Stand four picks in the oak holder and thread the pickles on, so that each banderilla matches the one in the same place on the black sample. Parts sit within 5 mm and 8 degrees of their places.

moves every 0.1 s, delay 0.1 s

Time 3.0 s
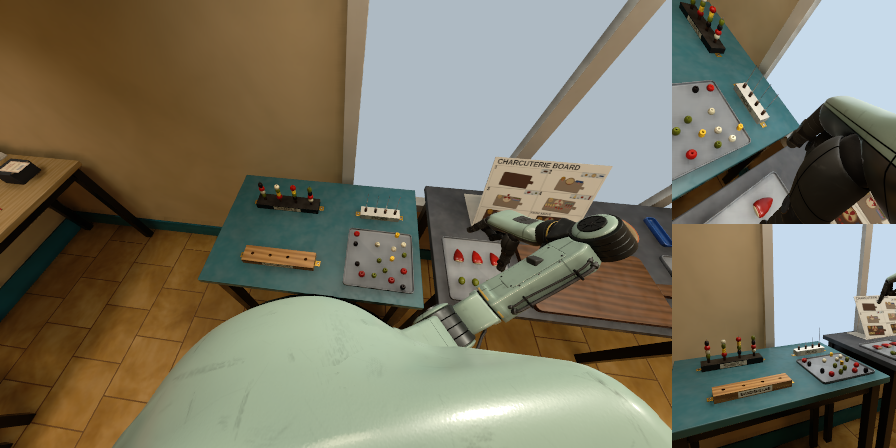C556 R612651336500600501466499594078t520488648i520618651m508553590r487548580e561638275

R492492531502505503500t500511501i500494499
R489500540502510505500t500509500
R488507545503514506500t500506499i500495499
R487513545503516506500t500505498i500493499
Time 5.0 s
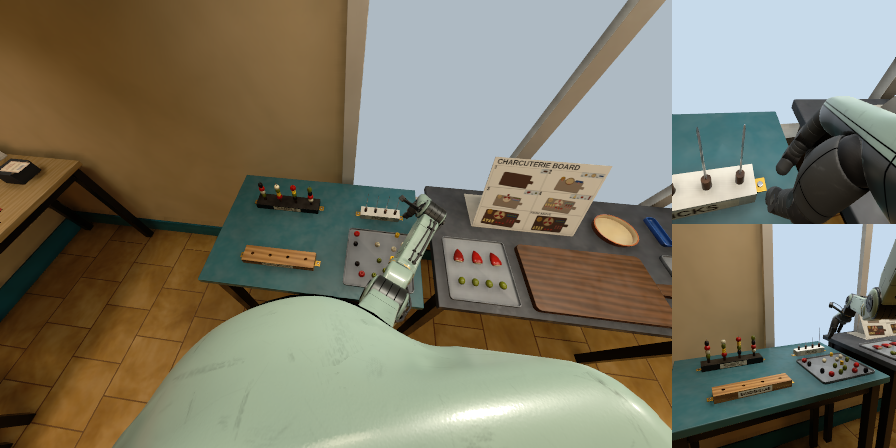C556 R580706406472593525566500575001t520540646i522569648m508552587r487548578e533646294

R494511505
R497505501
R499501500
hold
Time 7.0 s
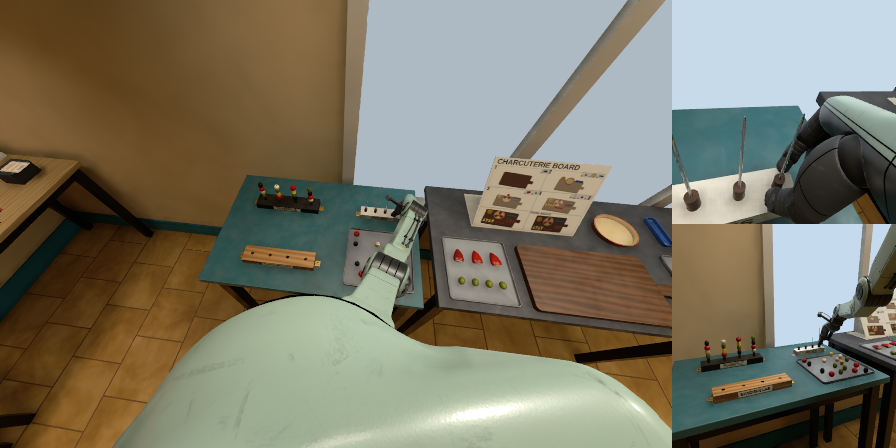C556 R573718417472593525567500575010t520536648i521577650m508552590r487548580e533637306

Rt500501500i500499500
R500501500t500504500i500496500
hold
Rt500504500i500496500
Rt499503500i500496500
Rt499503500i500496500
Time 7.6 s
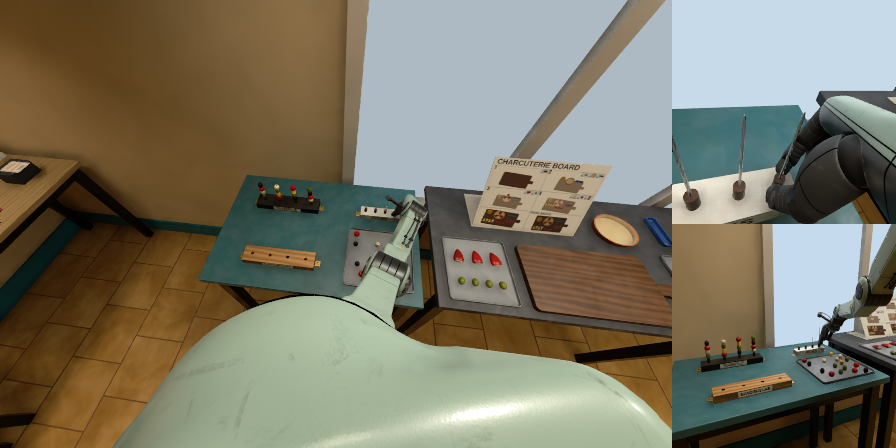C556 R573718417472593525567500575004t520540648i521573650m508552590r487548580e533637306

Rt500503500i501496500
Rt500501500i500499500
R500496500t501505498i501494498m500500498r500500498
R500491500t501510496i501490496m500499496r500500496
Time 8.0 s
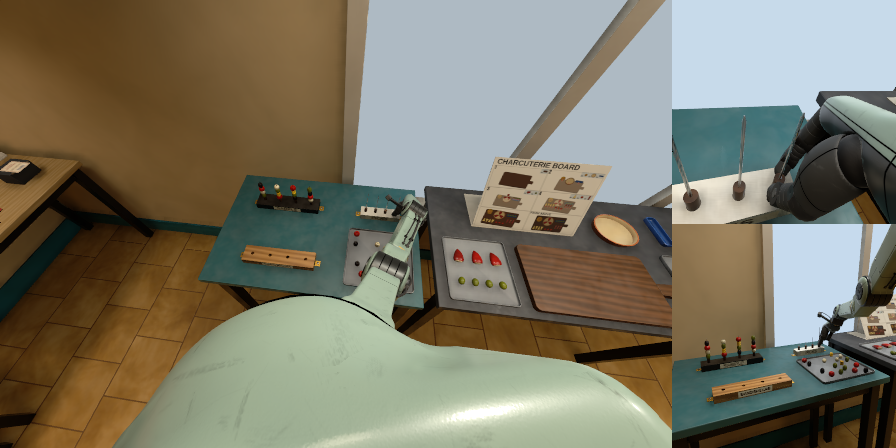C556 R573718417472593525567500575001t519541649i522570650m508552590r487548580e533637306

R500486500t502512496i502488496
R499481500m500500496r500500496
R496476498m500500496r500500497
R492474495m500500496r500500497
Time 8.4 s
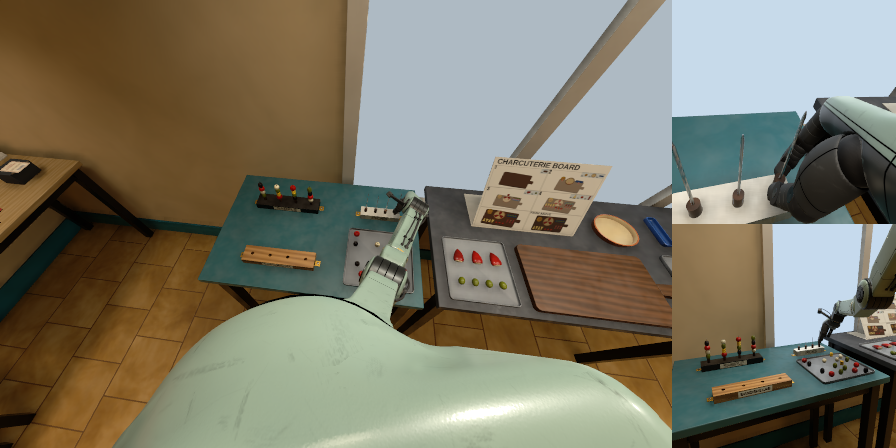C556 R573712417472593526567500574000t519542648i522569650m508552586r487549575e532639304

R484476490m500500496r500501497
R476480485
R469486482m500500496r500501497
R461491479
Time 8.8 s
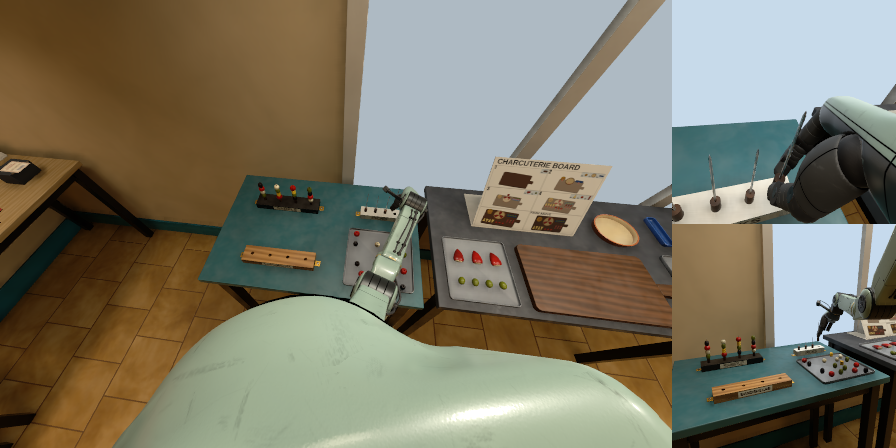C556 R566702413472593526567499574000t519542648i522569650m508552581r487549572e526647296

R455497478m500500497r500501497
R451503479m500501497
R450507482
R450509484m500501498r500501499
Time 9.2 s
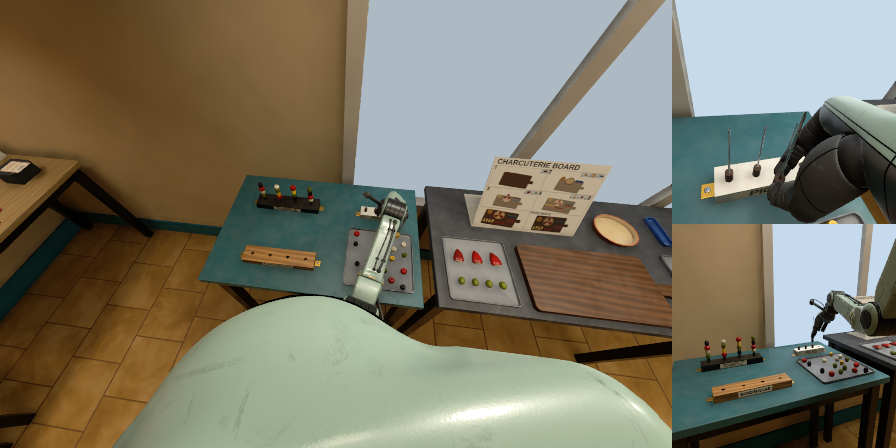C556 R547699403473593526567499574000t519542648i522569650m508553577r487550568e515656283

R451511486
R451512487
R450511487
R450509487
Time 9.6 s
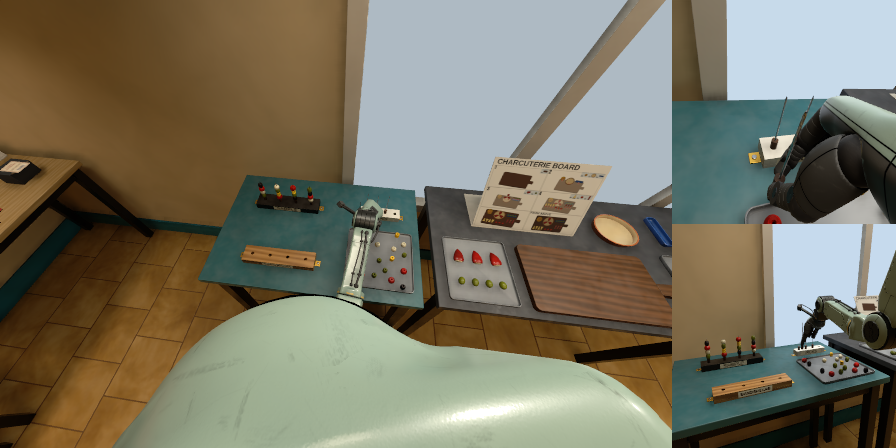C556 R525704397473593526567499574000t519542648i522569650m508554575r486551568e506661273

R450508487
R450506487
R450503487
R450501487
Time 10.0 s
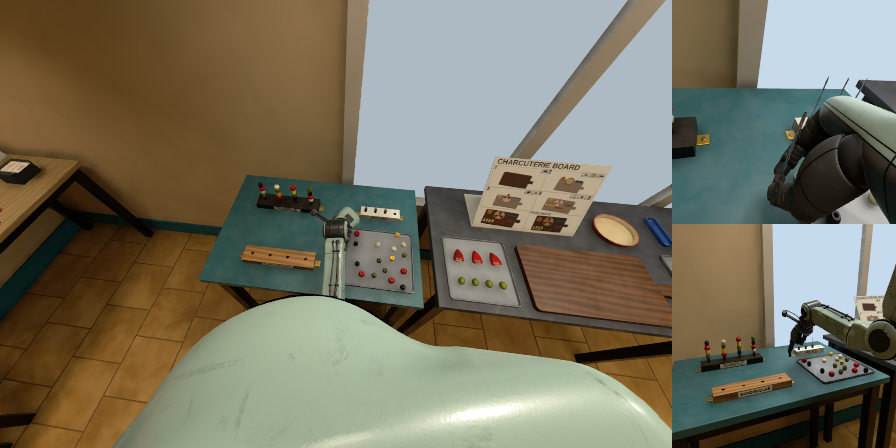C556 R503707391473593526567499574000t519542648i522569650m508554575r487551568e500663265

R450499486
R450497486
R450497486
R450496487
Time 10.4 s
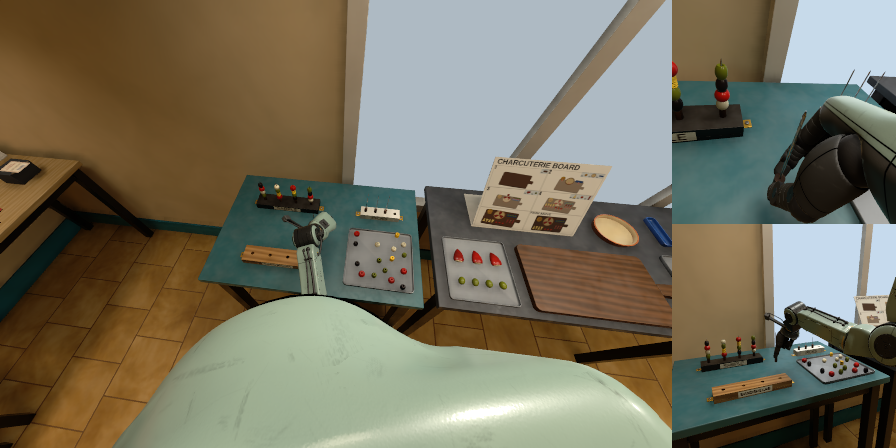C556 R480707385473593526567499574000t519542648i522569650m508554575r487551568e496663261

R451496487
R450495487
R450496487
R450496487
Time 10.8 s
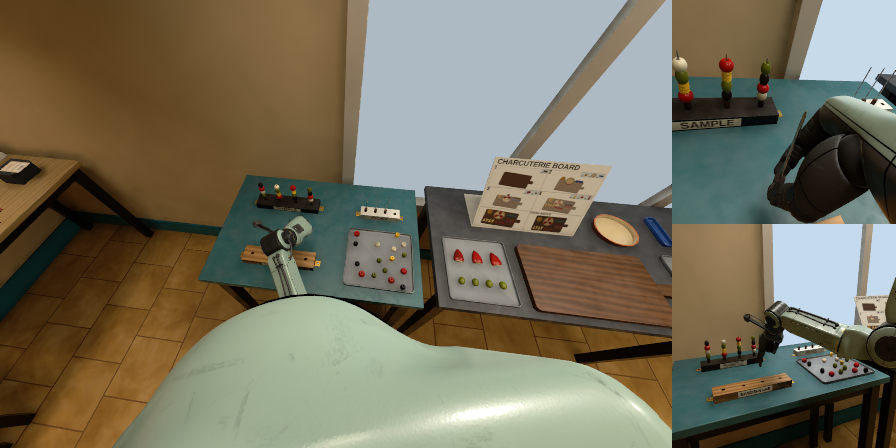C556 R458705379473593526567499574000t519542648i522569650m508554575r487551568e492663261

R450498487
R451502487
R456505488
R464509490
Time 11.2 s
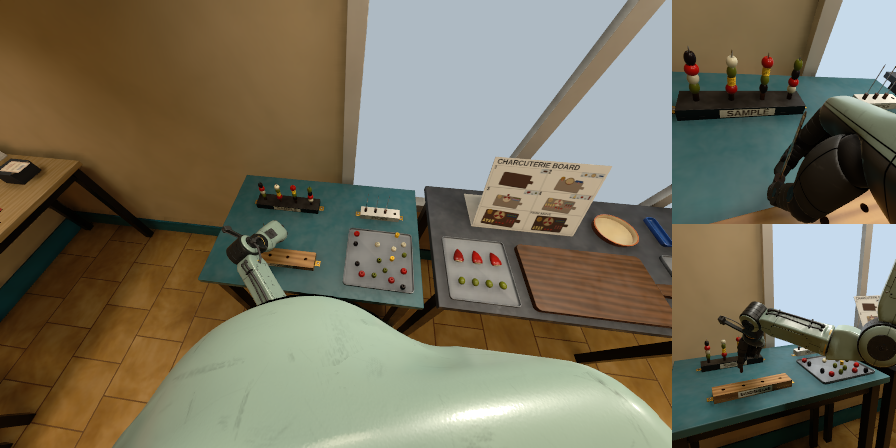C556 R436704373472593526567499574000t519542648i522569650m508554575r486551568e485662264

R474510493
R485508495
R493505497
R498502499
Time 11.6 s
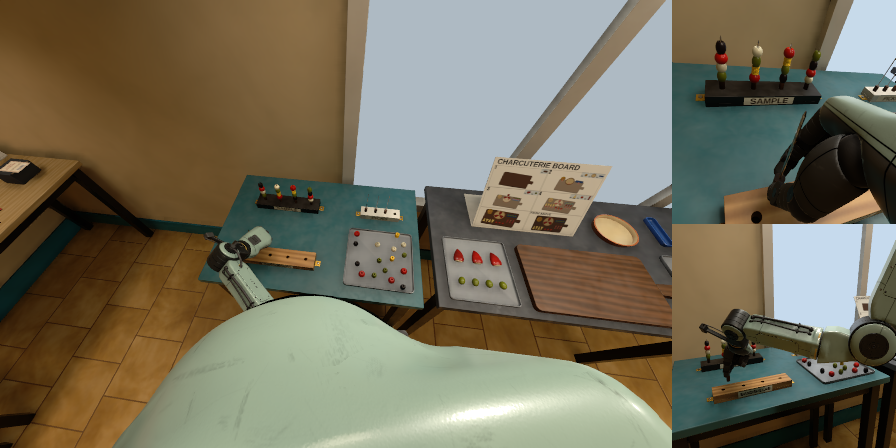C556 R424708369472593526567499574000t519542648i522569650m508554575r487551568e480661266

hold
R500500500
hold
R498501499
R494503497
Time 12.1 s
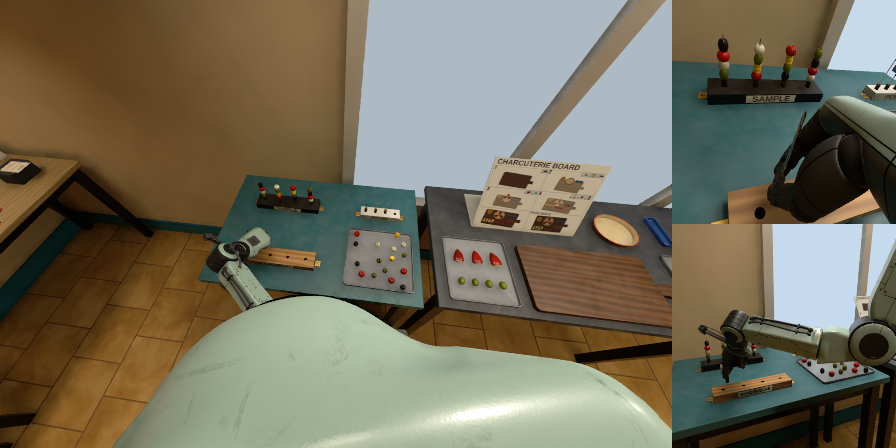C556 R423709369472593525567500575000t519542648i522569650m508554575r487551568e480661266

R490504495501500499500
R489505495501500498500
R491505496501500498500
R494504497
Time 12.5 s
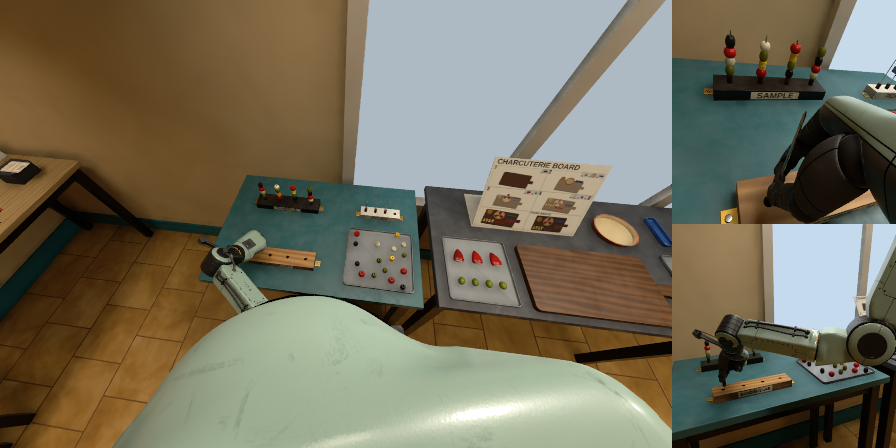C556 R419711367474593526567498575000t519542648i522569650m508554575r487551568e478660266

R497503499
hold
hold
Rt503511497
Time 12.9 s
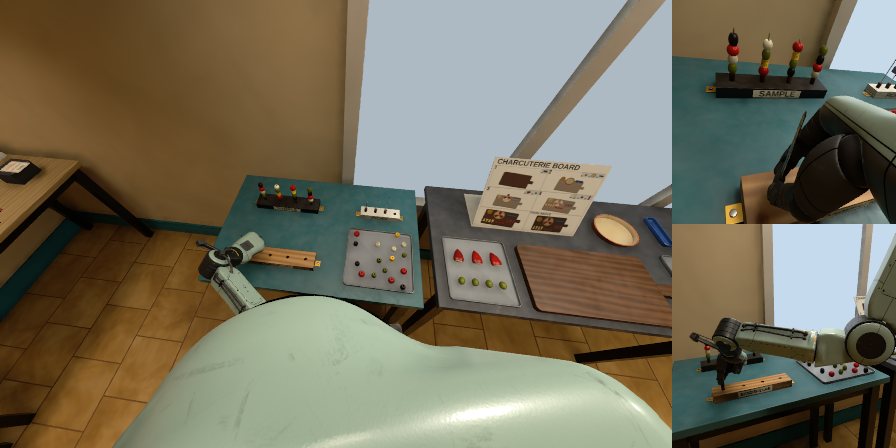C556 R418712367474593527567497575000t519542648i522569650m508554575r487551568e477660266

hold
hold
R500501500
R500503500
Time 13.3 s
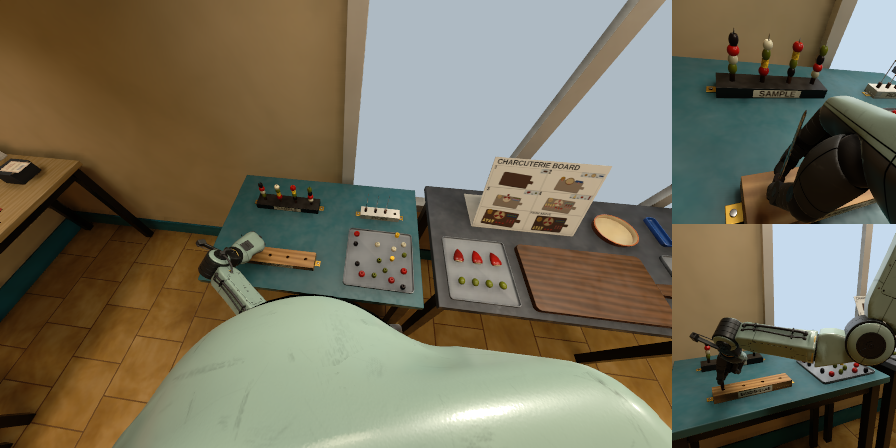C556 R418712367474593527567497575000t520542648i522569650m508554575r487551568e477660266

R500506500
R500508499
R500509499
R500508500
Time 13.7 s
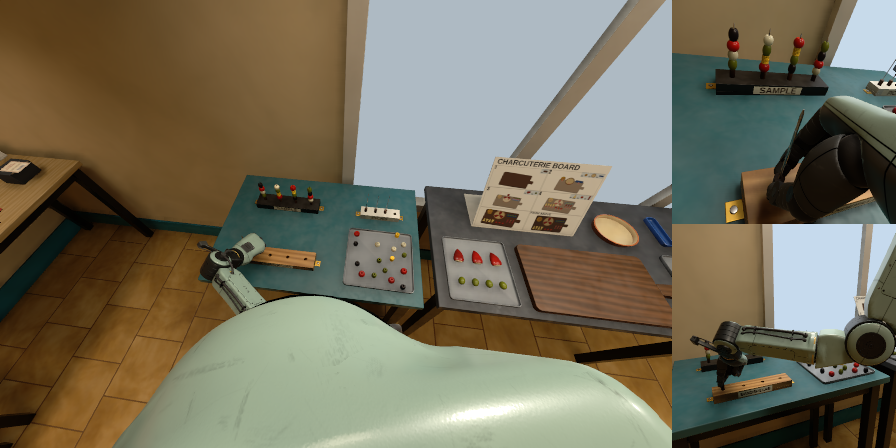C556 R418715366474593527567497575000t520542648i522569650m508554575r487551568e477660266

R500506500
R500504500
R500502500
hold
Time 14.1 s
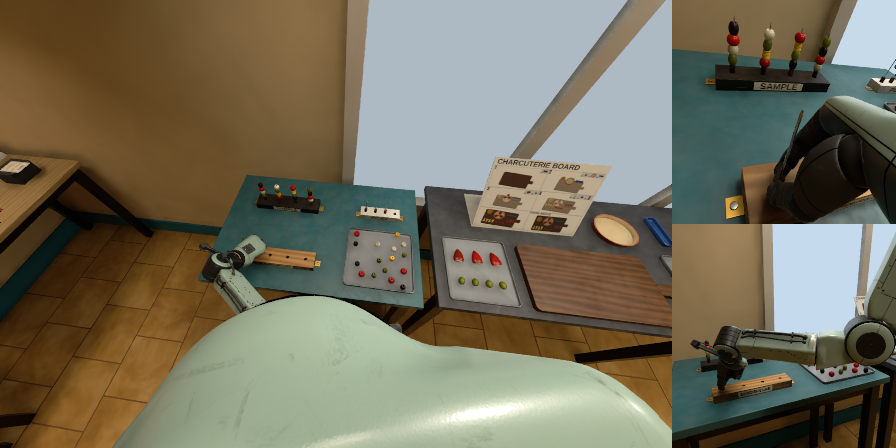C556 R418717366474593527567497575000t520542648i522569650m508554575r487551568e477660266

hold
Rt501506498i501494498
R500501500t500501500i500499500
Rt500499500i500501500
hold
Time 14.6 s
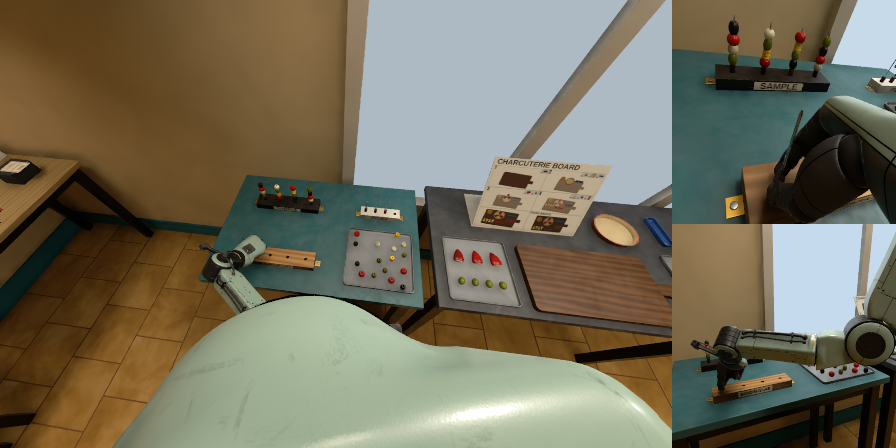C556 R418718366474593527567497575001t520541648i522570650m508554575r487551568e477660267

Rt500499500i500501500
R501499499i500501500
R503496497t500496500i499505500
R508492494t500493500i499508500m500499506r500498505
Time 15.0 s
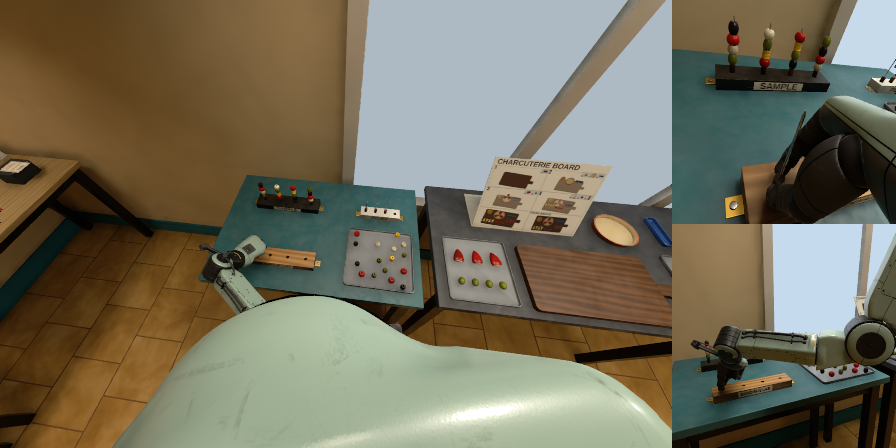C556 R418717366474593527567497575003t520540648i522571650m508554575r486551568e477660266

R517485491m500499505r500497508
R527481490i499504500m500499509r500497508
R539482495m500500505r500499507
R547485502500499500500
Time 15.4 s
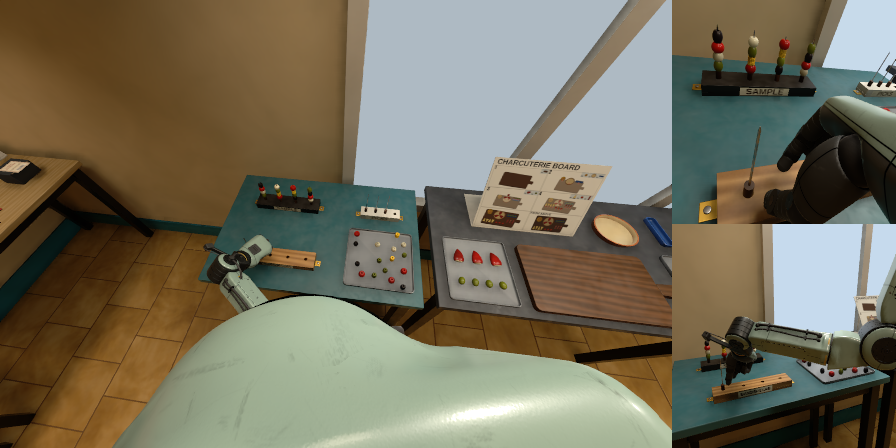C556 R427710363474593527566497575013t520533648i521579650m508552583r487548576e484662261

R550488508m500500503r500500503
R550491512500499500500
R550494514500498500500m500500503r500500501
R550495514m500500503
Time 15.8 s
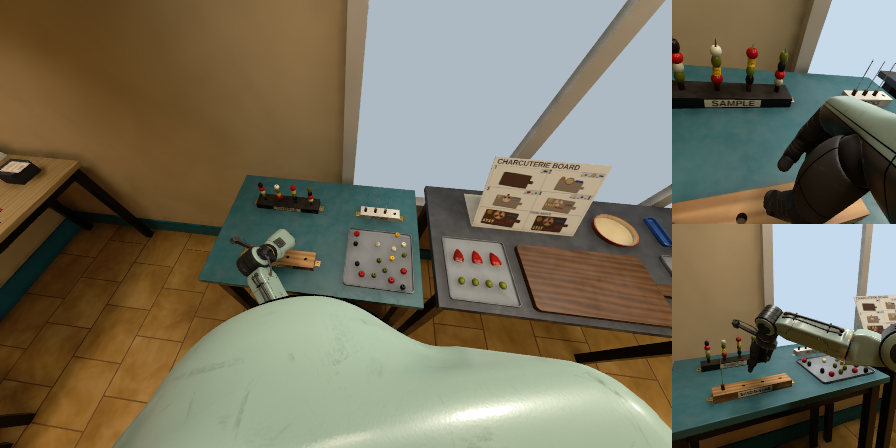C556 R449706366473593525565498576013t520533648i520579650m508552586r487548579e493664254

R550495514501499500500
R549495515500498500500
R549496516m500501501
R549497517500499499500
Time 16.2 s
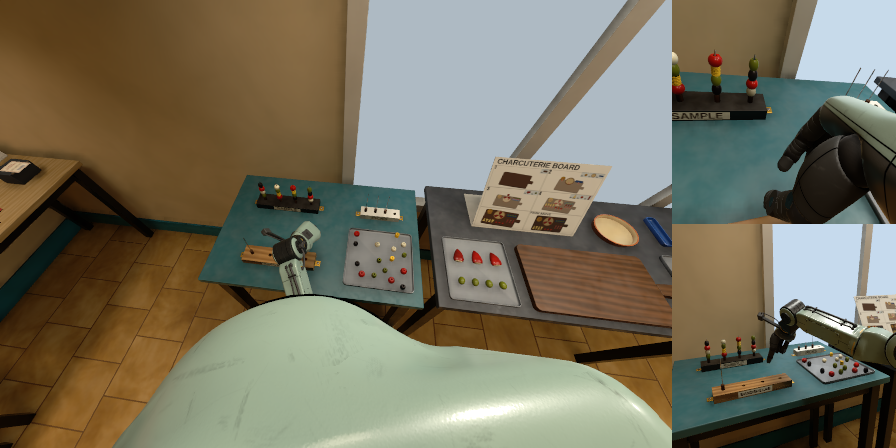C556 R471703373471593524562499578013t520533648i520579650m508552589r487548580e497664251

R549498517501498499500
R549498517
R549497517500499500500
R549497517500499500500
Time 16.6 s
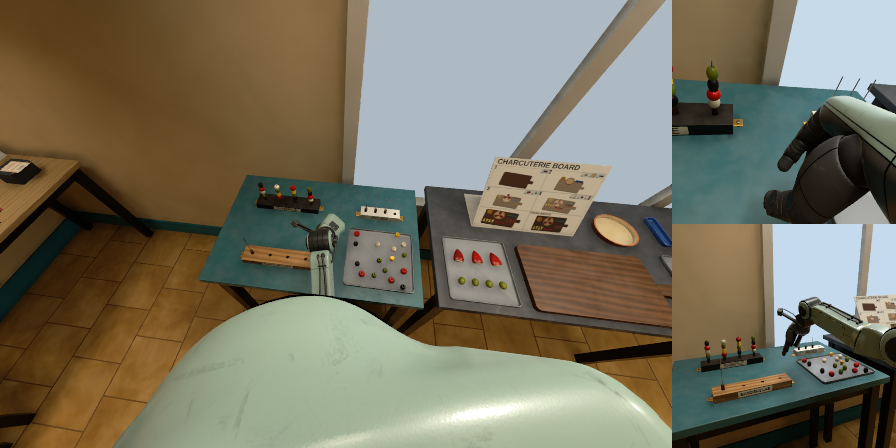C556 R494702380471593523560499580014t520533648i520579650m508553589r487548580e499664254

R549496516500499499500
R549496515500499499500
R550495516500499500500
R550495515500498500500
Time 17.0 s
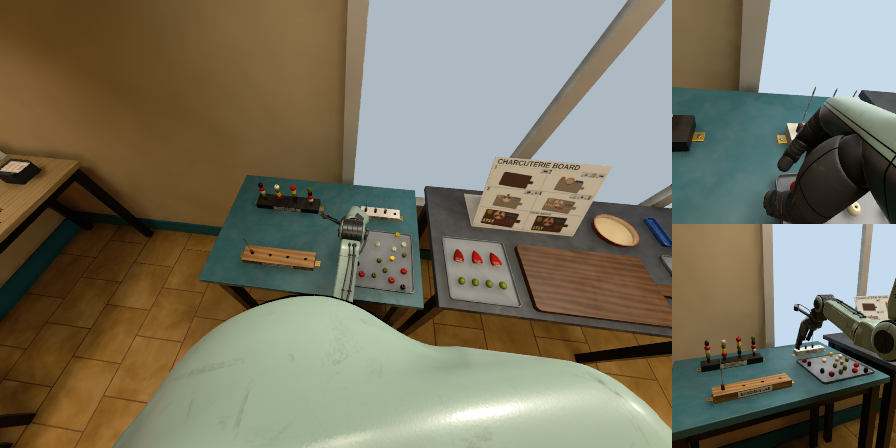C556 R516701388470593522558499582014t520533648i520579650m508553589r487548580e502663263

R549496516
R549497517500499499500
R548500518500498499500
R547503520
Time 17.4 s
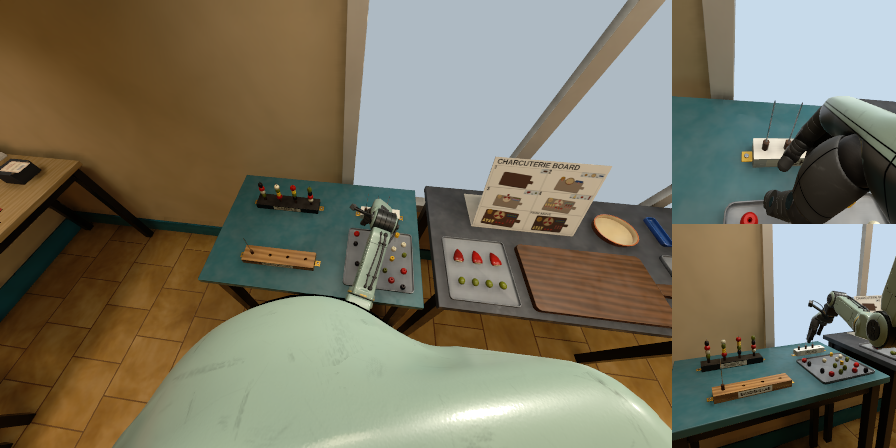C556 R538699395469593521555500583014t520533648i520579650m508553589r487548580e510660274

R545507523500499500500
R543511524500499500500
R537514523
R530515522500500499500
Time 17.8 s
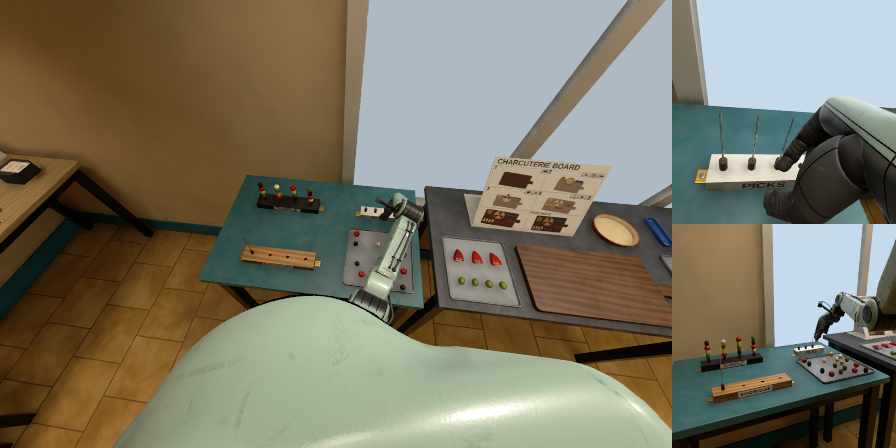C556 R558703405467592520553501585014t520533648i520579650m508553589r487548580e522652288

R522516520
R513518518
R507519516
R501514511
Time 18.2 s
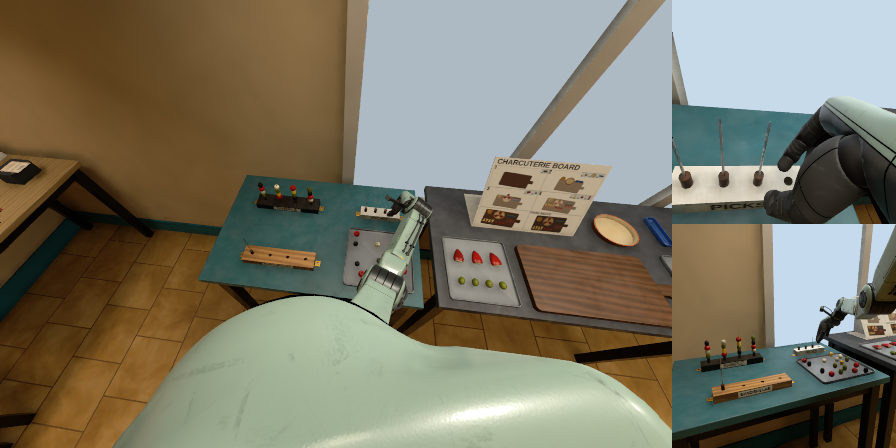C556 R566711414467593519553501585014t520533648i520579650m508553589r487548580e531643300

R496509506
R495505502
hold
hold
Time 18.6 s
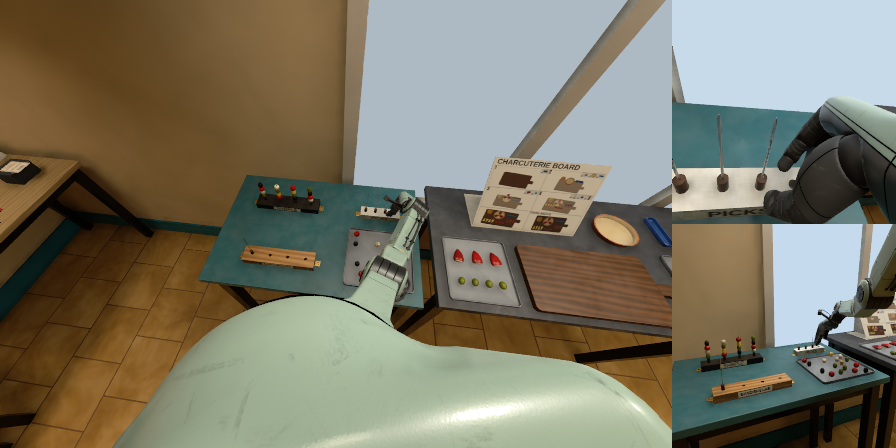C556 R566714416468593520553500585014t520533648i520579650m508553589r487548580e532639304

hold
hold
R499501501t500499500
R494505504500499500500t500503500i501497500
R490508506t500502500i500497499
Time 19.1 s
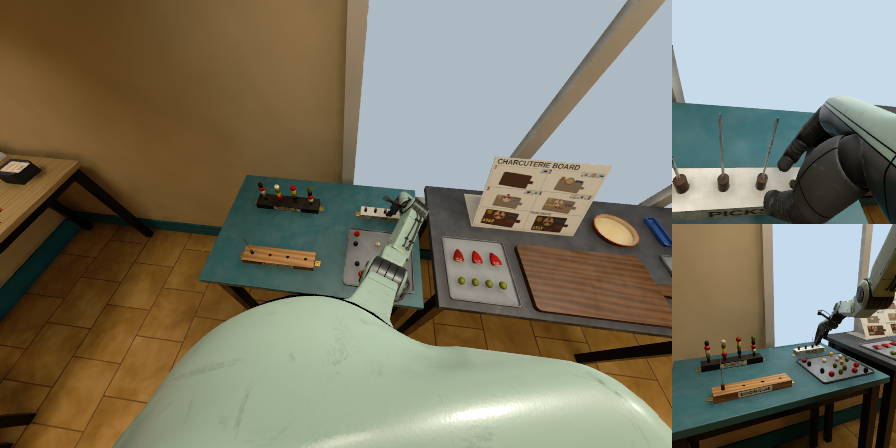C556 R566715416468593520553500585014t520533648i520579650m508553589r487548580e532639304

R491507506t500506499i501493498m500500497r500501498
R494504505t500501500i500499500m499500500r500501500
R496502502t500501500i500499500r500500501
Rt500504499i500496499m500500499r500500499
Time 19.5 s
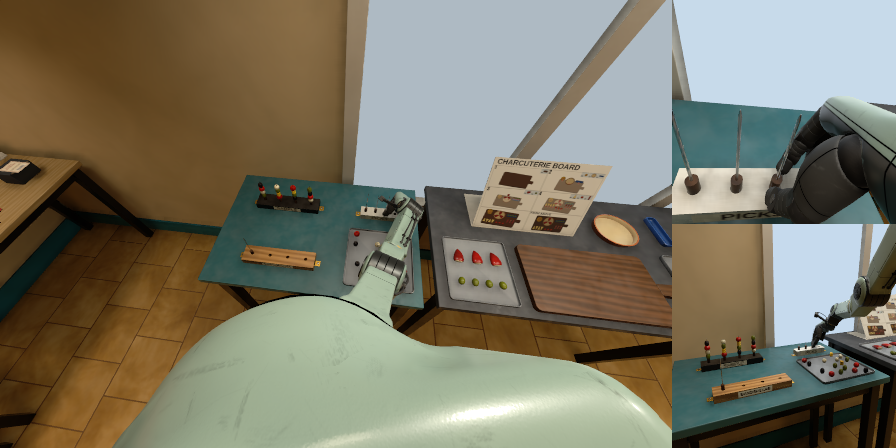C556 R562718419468593519552500585007t520537648i521574649m508553588r487549579e532637307

Rt500498501i500502501m500500501r500499500
Rt500502500i500498500m501500500r500500499
Rt500498501i500503501m500500502r500500501
R500501500t500503500i500498500r500500501
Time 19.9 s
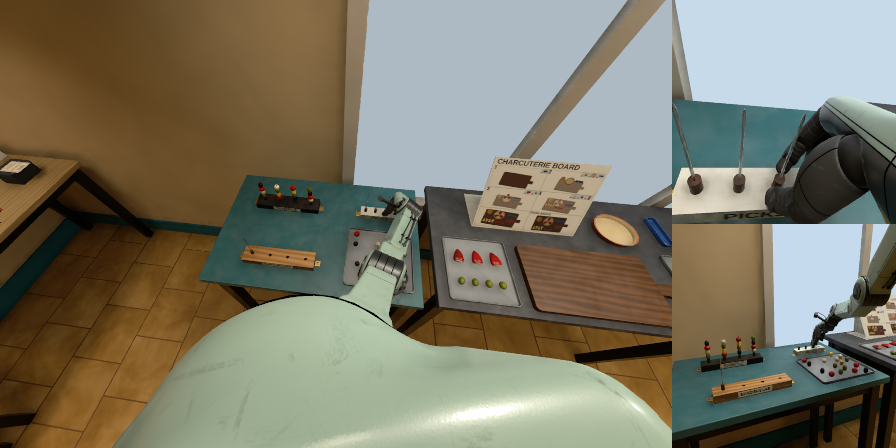C556 R562718419468593519552500585007t520537648i521574650m508553589r487548579e531637307

Rt500504500i500497500
Ri500497500
Rt499504500i500496500
Rt499503500i500497500
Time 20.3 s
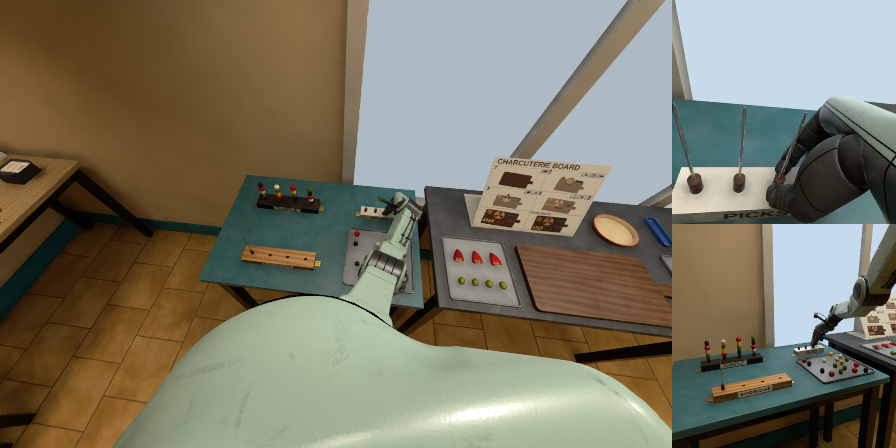C556 R562718419468593519552500585002t520541648i521572650m508553590r487548580e531637308

Rt500499500i500501500
Rt501504499i501496499m500500499r500500499
R500500500t501509497i501492497m500499496r500500496
R500496500t502512496i502488496
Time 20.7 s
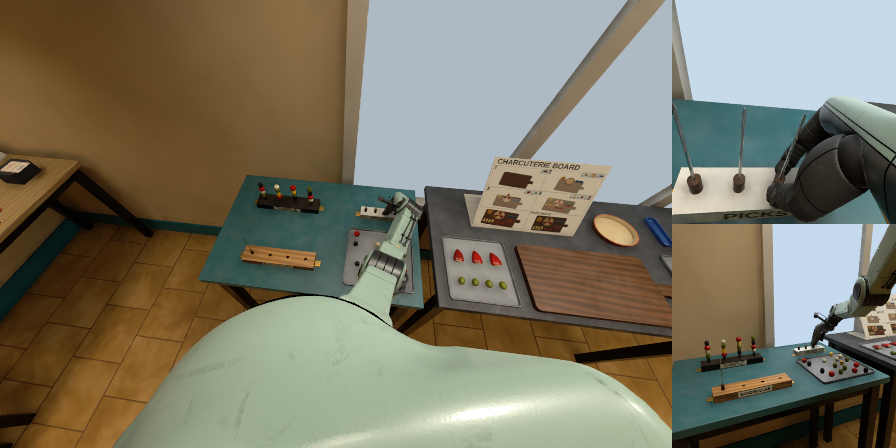C556 R562718419468593519552500585001t520542648i522571650m508553589r487548579e531637308

R500491500m500500496r500500496
R500486500t501511497m500500496r500500497
R499481500m500500496r500500497
R497476498m500500496r500500497
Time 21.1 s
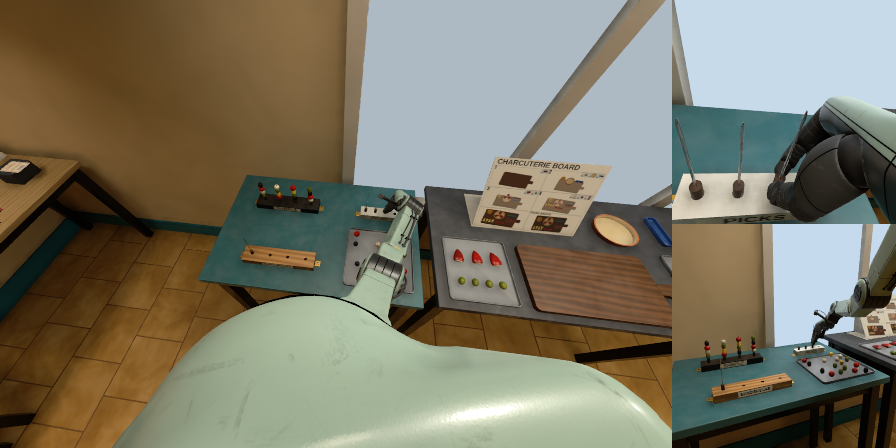C556 R562713419468593520552500585000t520543648i522570650m508552584r487548574e531638306

R494473495m500500496r500501497
R486475490
R479479485m500500496r500501497
R473483481
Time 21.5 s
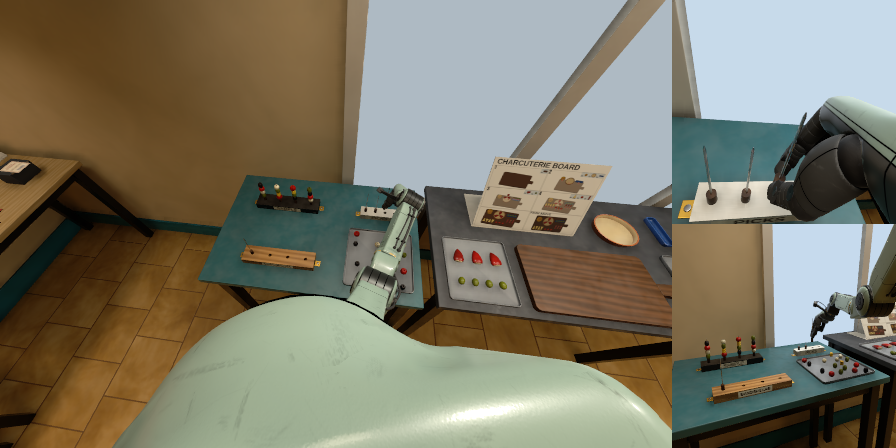C556 R557702415468593520553500585000t520543648i522570650m508552580r487549571e527644300

R466486478
R459490475m500501498r500501498
R454494475
R452498477
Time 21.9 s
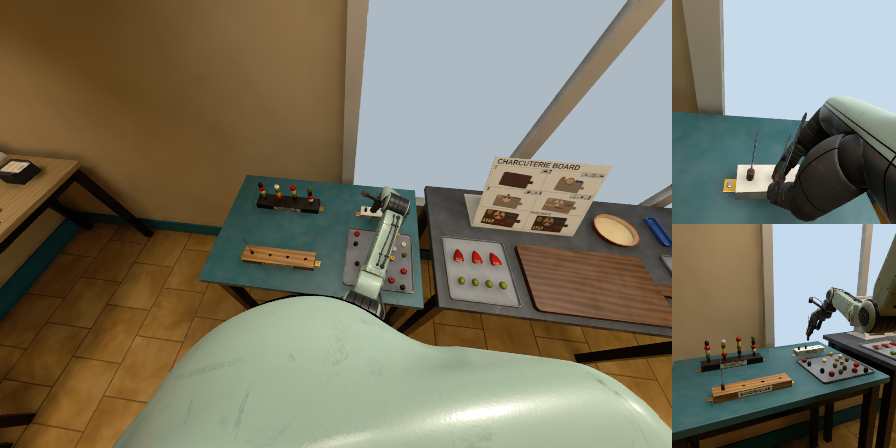C556 R542696405469593520553499585000t520543648i522570650m508553576r487550568e517654288

R451501479
R451503481
R451505482
R451505483
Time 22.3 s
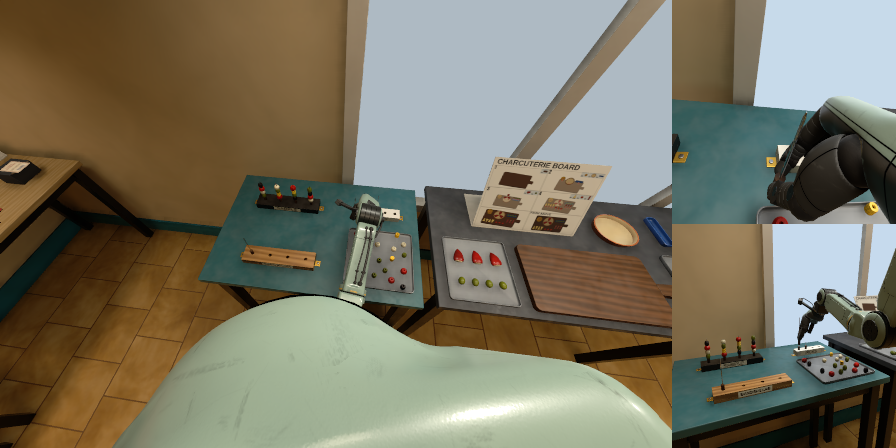C556 R520697396469593520553499585000t520543648i522570650m508554576r487551568e507660275

R451504483
R452503482
R451503482
R451504482
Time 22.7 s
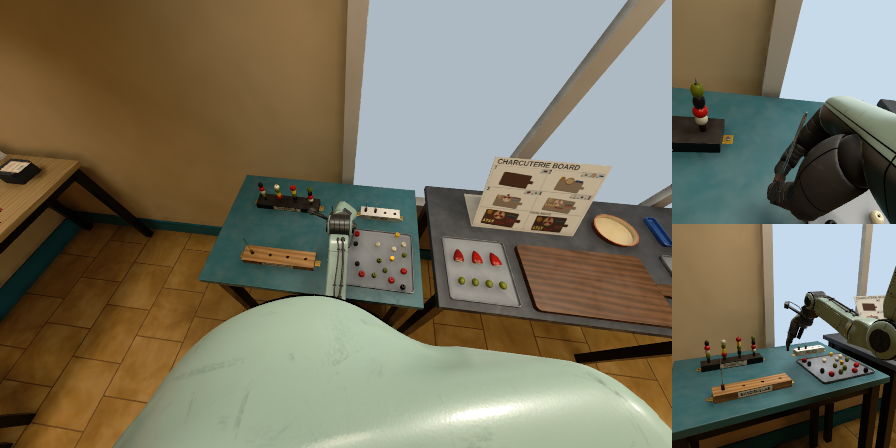C556 R499698388469593520553500585000t520543648i522570650m508554576r487551568e501663265

R452504482
R452503482
R451504482
R451504482
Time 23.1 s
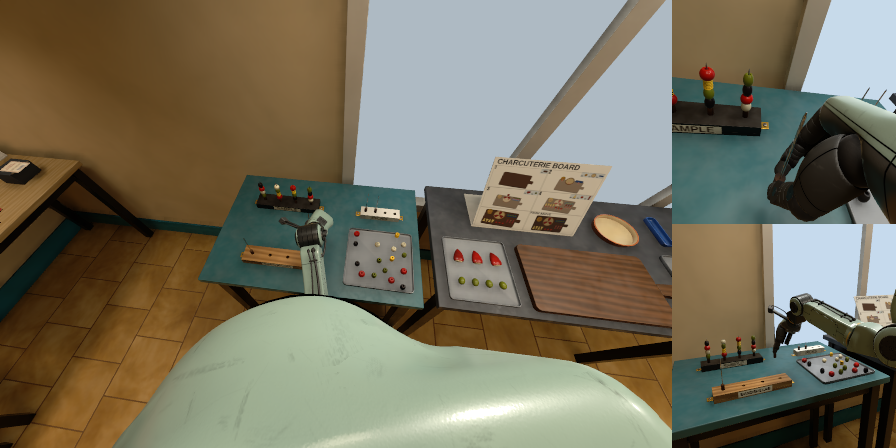C556 R477700380469593520553499585000t520543648i522570650m508554576r487551568e498664258

R452505482
R452506483
R453509483t502511497m500501500r500501500
R457510484
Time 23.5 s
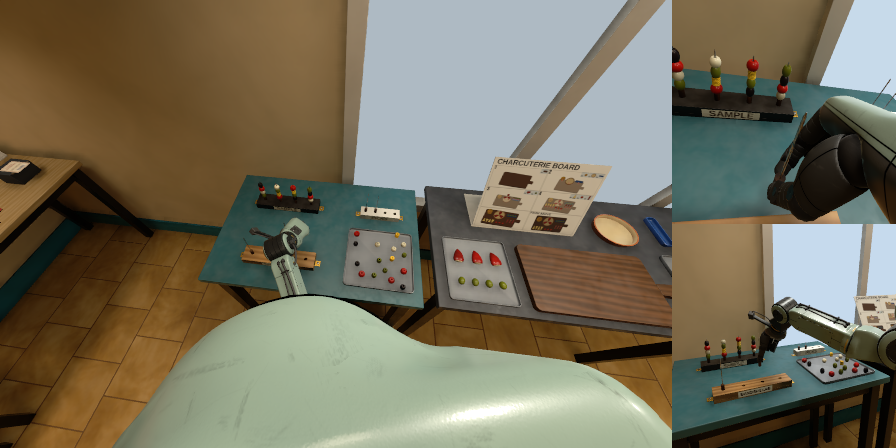C556 R455702372469593520553500585000t520543648i522570650m508554576r487551568e495664255

R465512486
R474513489
R484510493
R492506497
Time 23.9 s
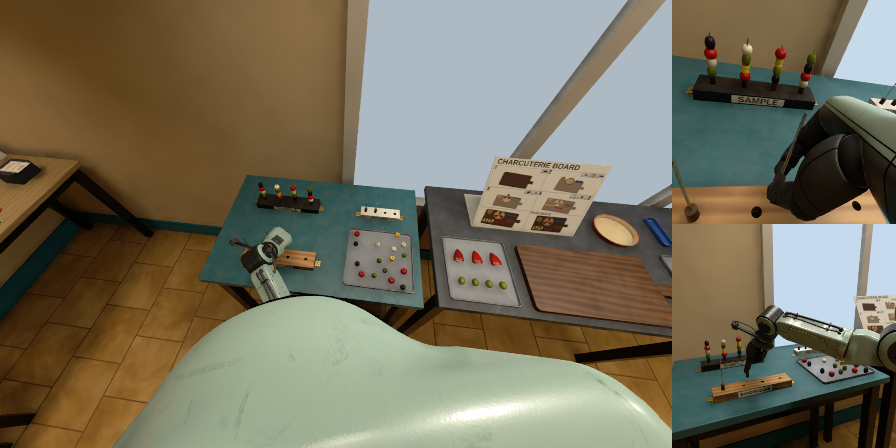C556 R441708366469593520553500585000t520543648i522570650m508554576r487551568e493664255

R497503499
R499501499
hold
hold
R496503498
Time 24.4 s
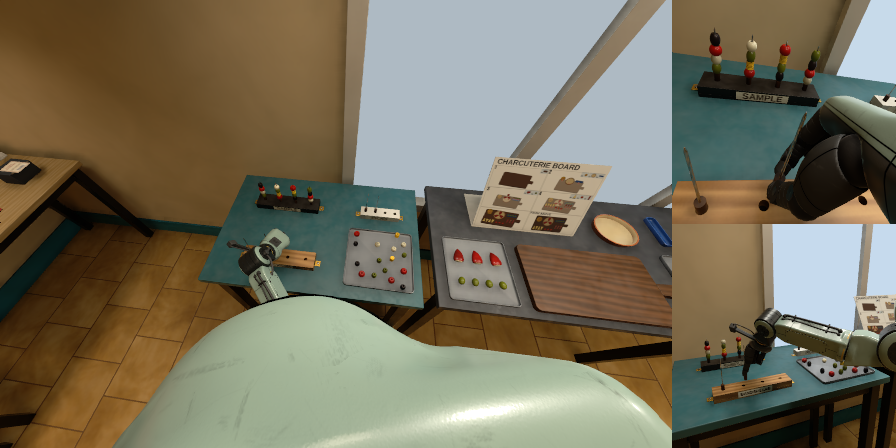C556 R439709366468593520552500585000t520543648i522570650m508554576r487551568e493664255

R492506496
R492507496
R495507497
R498504498
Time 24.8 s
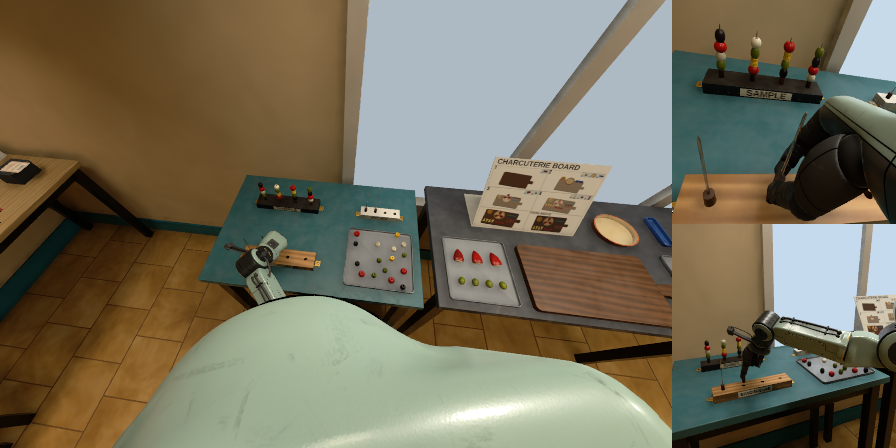C556 R437711365468593519552500585000t520543648i522570650m508554576r487552568e492664255

hold
hold
R500501500
R500503500
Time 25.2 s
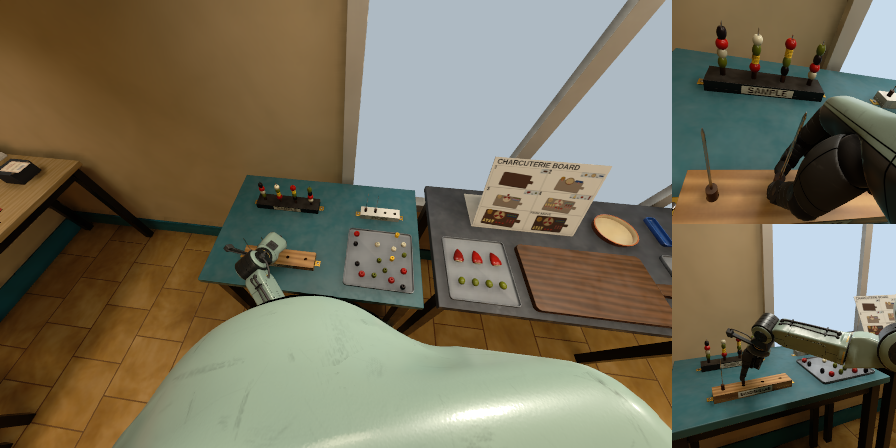C556 R436712364468593519552500585000t520543648i522570650m508554576r487552568e492664255

R500505500
R500507500
R500508500
R500509500
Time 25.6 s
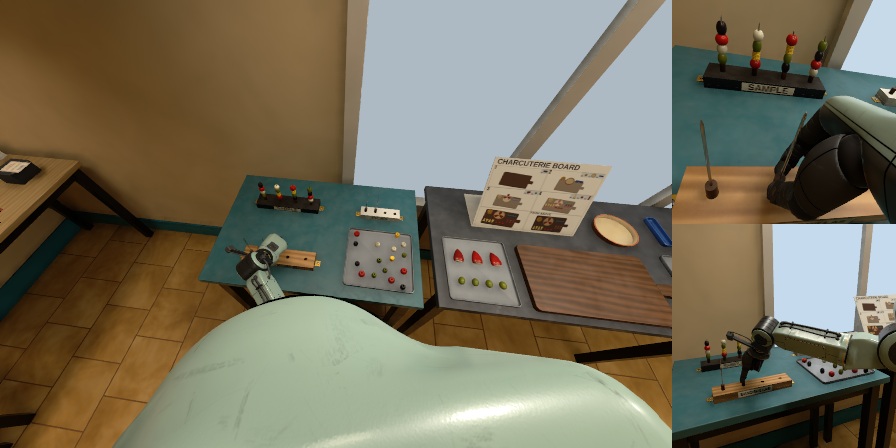C556 R436715364468593519552500585000t520543648i522570650m508554576r487552568e492664255

R500507500
R500505500
hold
hold
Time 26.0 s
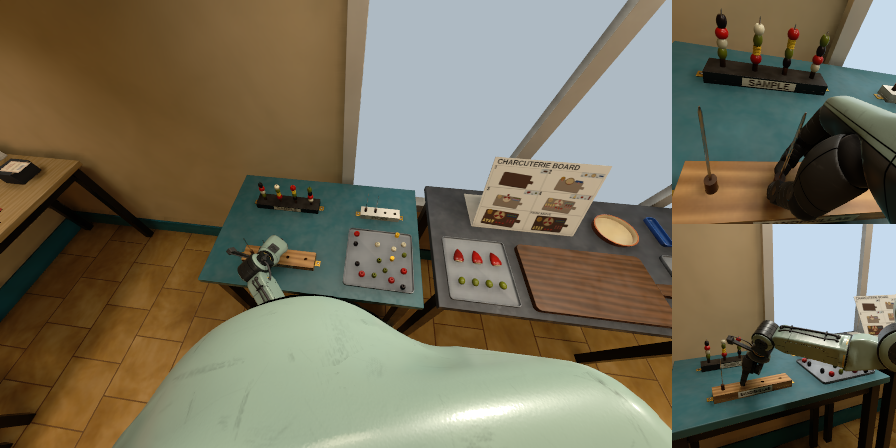C556 R436718364468593519552500585000t520543648i522570650m508554576r487552568e492664255

hold
R500501500t501506498i500495498
Rt499500500i500499500
Rt500499500i500501500
Rt500499500
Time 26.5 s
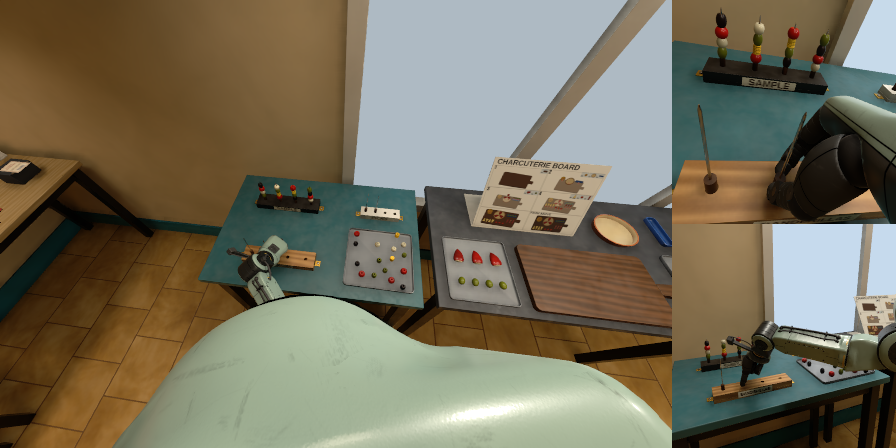C556 R436718364468593519552500585002t520542648i521571650m508554576r487552568e492664255

Rt500499500i500501500
R501500499i500501500
R504496497t500495500i499505500m500500501r500500501
R510491495t500493500i499507500m500501504r500498505
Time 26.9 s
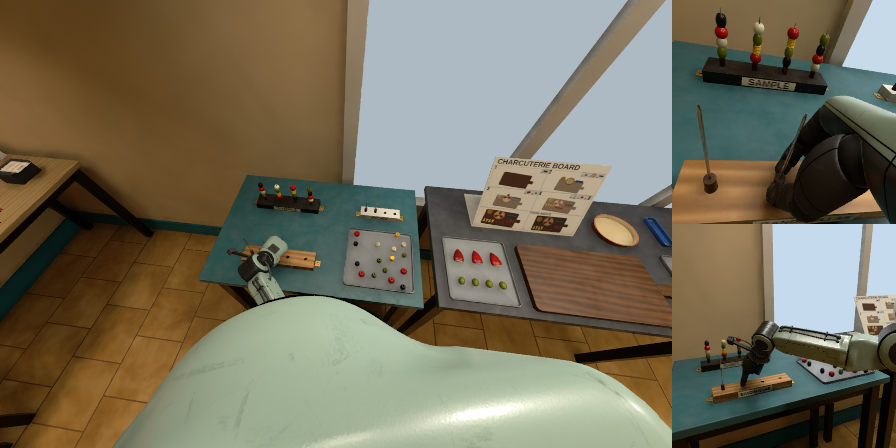C556 R437718364468593519552500585004t520541649i522572650m508554576r487552568e493664255

R521484494m500498508r500499506
R532480495t500496500m500498509r500499506
R542481502m500498507r500499506
R549485510500499500500m500501504r500499506
